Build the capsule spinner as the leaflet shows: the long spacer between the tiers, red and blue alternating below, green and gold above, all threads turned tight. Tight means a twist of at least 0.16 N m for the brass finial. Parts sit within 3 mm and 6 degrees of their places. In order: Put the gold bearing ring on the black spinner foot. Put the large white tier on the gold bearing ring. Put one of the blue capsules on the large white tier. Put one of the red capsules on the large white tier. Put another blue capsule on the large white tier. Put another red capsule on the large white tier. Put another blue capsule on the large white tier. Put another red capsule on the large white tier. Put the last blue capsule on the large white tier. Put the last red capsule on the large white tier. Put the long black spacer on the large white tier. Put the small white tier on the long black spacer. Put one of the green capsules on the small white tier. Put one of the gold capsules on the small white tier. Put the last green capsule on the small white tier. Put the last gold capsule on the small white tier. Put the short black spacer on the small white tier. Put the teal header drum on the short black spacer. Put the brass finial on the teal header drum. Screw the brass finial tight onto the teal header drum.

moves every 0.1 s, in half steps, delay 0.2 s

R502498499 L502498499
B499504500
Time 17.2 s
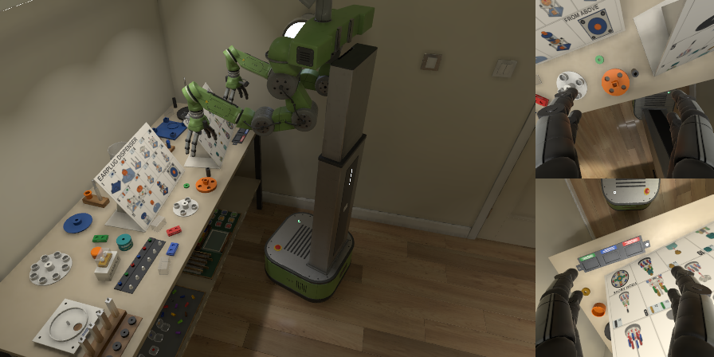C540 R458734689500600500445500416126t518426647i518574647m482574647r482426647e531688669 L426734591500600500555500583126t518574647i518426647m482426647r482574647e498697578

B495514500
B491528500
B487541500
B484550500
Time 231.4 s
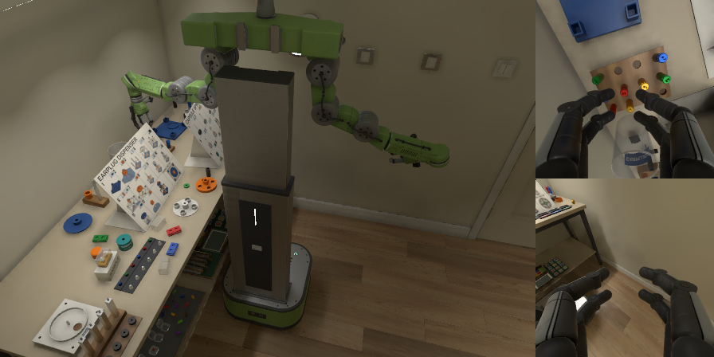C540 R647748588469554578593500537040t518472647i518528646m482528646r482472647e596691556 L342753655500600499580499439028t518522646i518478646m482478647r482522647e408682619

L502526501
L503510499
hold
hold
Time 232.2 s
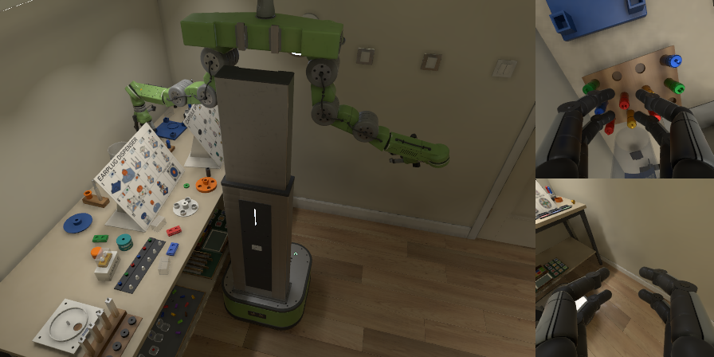C540 R647748588469554578593500537040t518472647i518528646m482528646r482472647e596691556 L342763656500600500580500440028t518522646i518478646m482478647r482522647e408685619

L501534498
L500528500
L501520498
L501510498
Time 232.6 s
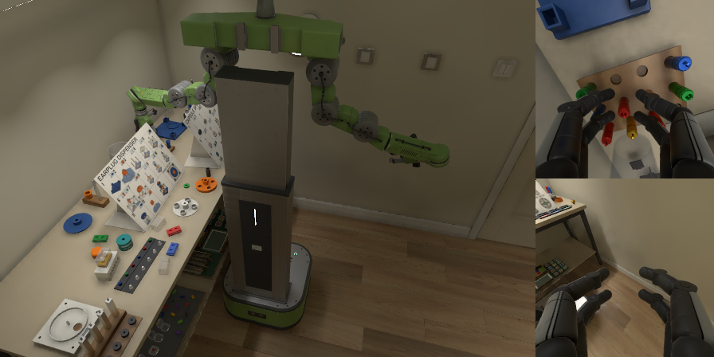C540 R647748588469554578593500537040t518472647i518528646m482528646r482472647e596691556 L342769656500600500580500440028t518522646i518478646m482478647r482522647e407687620

L500504500
hold
hold
Lt500498500i500502500m500503500r500497500
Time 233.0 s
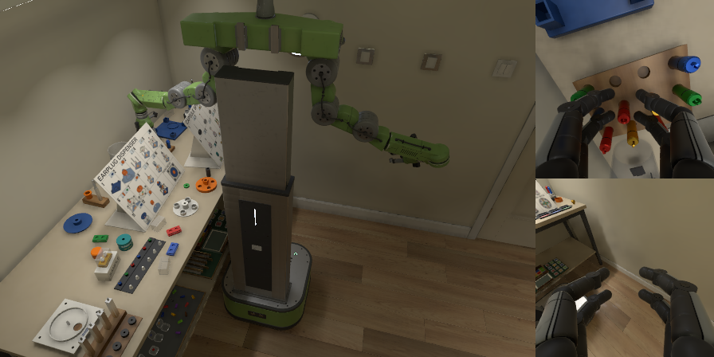C540 R647748588469554578593500537040t518472647i518528646m482528646r482472647e596691556 L342772656500600500580500440028t518522646i518478646m482478647r482522647e407687620

Lt500495500i500504500m500505500r500495500
Li500505500m500505500r500495500
Lt500495500i500504500m500505500r500495500
Lt500498499i500504499m500504499r500496499
Lt500491497i500513495m500514495r500486495
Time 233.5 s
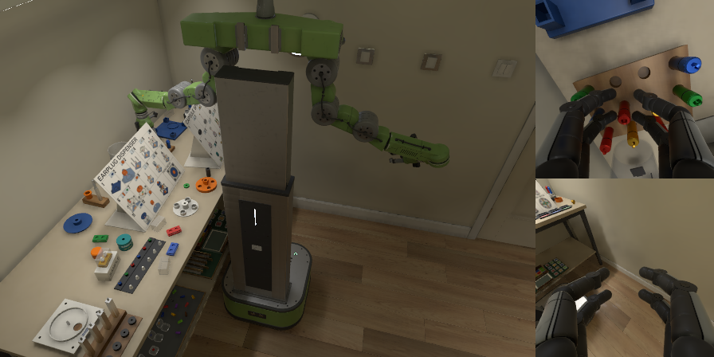C540 R647748588469554578593500537040t518472647i518528646m482528646r482472647e596691556 L342772656500600500580500440020t518518646i518482646m482482647r482518647e407687620

Lt500485494i500522491m500523490r500477490
Li500519491m500522489r500477489
Lt500506503i500492504m500499501r500501501
hold
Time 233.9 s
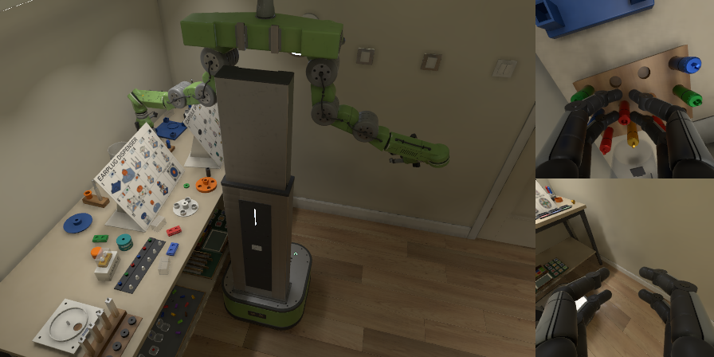C540 R647748588469554578593500537040t518472647i518528646m482528646r482472647e596691556 L342772656500600500580500440000t518508643i518495642m482485646r482515646e407687620

hold
hold
L499496497
L499490497r500499499
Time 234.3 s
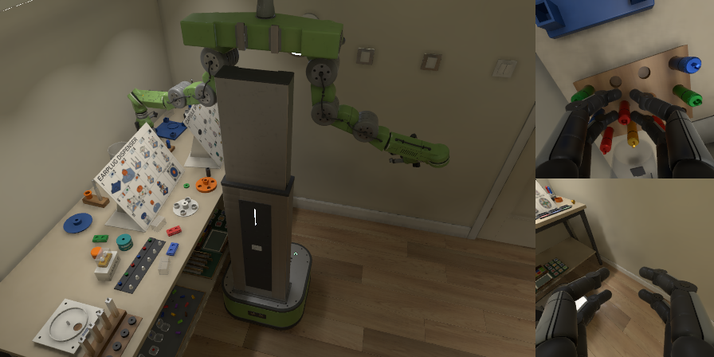C540 R647748588469554578593500537040t518472647i518528646m482528646r482472647e596691556 L342772656500600500580500440012t518515646i518486646m482483647r482516647e407687620

L499478497m500502499
L501466498500502500500r500498499
L501452498500508500500
L501444498500514500500m500502499
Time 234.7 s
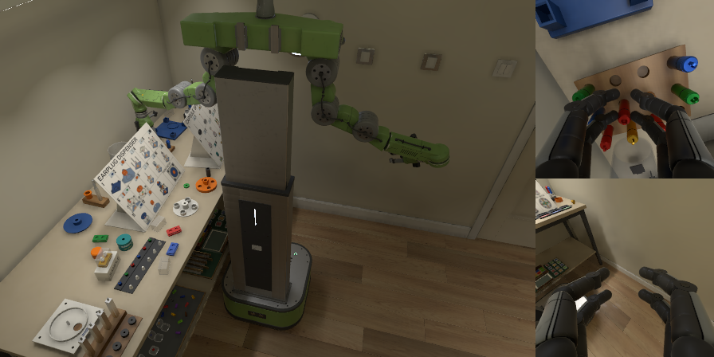C540 R647748588469554578593500537040t518472647i518528646m482528646r482472647e596691556 L342769656500600500580500440014t518515647i518485646m482484647r482516647e408686619

L500438500500522500500
L500438500501530498500
L501440498499534497500r500497499
L498442499498532499500m500503500
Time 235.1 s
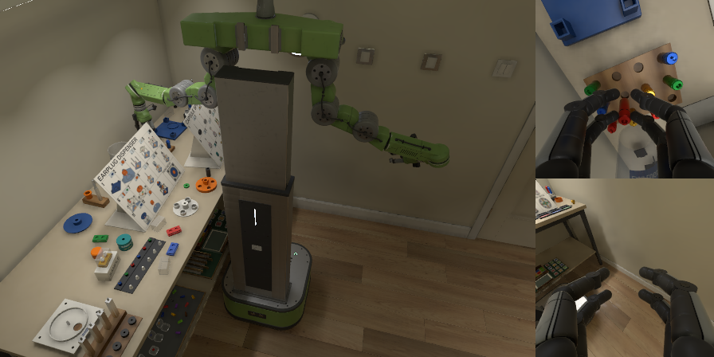C540 R647748588469554578593500537040t518472647i518528646m482528646r482472647e596691556 L342757656499600501572501431014t518515647i518485646m482484647r482516647e409683618

L498456499498526499500
L499470497500518500500
L501484498m500503499
Lr500497499
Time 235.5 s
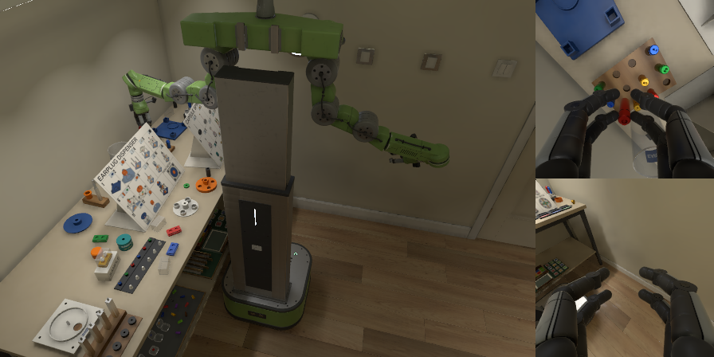C540 R647748588469554578593500537040t518472647i518528646m482528646r482472647e596691556 L342747656500600500556500417014t518515647i518485646m482484647r482516647e410681618

hold
Lr500496499
hold
L504494500500506500500
